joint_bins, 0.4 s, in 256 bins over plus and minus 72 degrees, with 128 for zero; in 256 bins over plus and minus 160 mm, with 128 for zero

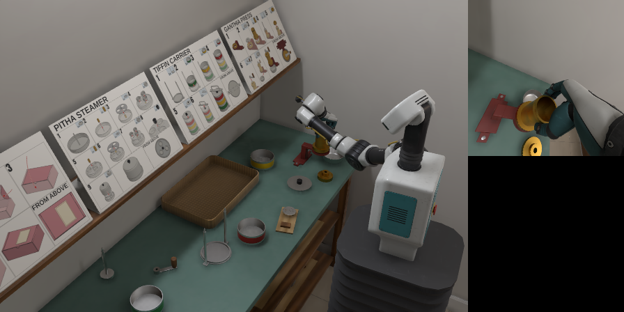R joints 43 36 61 -11 -105 83, 449 -628 177, 0 0 -100, -36 -93 0, 52, tips 15 13 124, 24 80 125, 6 79 125, -10 43 56, -22 42 51. Torso joints 369. Base. Camera -123 1372 1457, 38 -73 -57, -89 -46 0

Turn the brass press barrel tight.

98 147 166 166 148 92 164 126 108 130 129 141 129 128 141 130 128 128 129 128 128 128 128 128 128 128
